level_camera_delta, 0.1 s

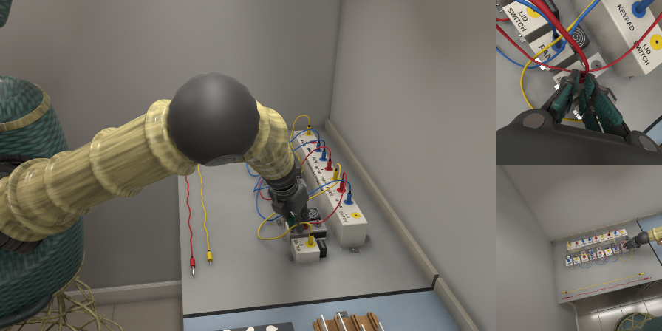R 138 741 976, 30 91 30, 75 -3 -66, 12. Base. Camera 810, 0 51 86, 100 -1 0

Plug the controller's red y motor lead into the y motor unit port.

R500514500498500502488 B500500500
